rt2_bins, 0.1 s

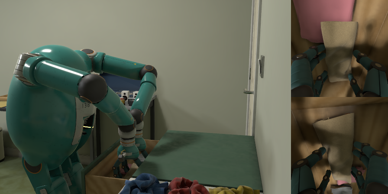R 357 -92 738, 1 5 -100, -100 1 -1, 70, tips 0 -44 145, 12 44 147, -12 43 147. L 357 4 735, 3 -7 -100, 100 0 3, 70, tips 0 44 146, 12 -44 147, -12 -43 147. Base. Camera 770 -1284 1299, -27 95 -17, 96 27 -1

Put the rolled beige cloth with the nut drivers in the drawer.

0 126 128 132 129 128 128 129 128 130 128 128 126 128 128 127 128 126 128 132 128 128 128 128 128 127 128 128 130 128 128 129 128 128 128 128
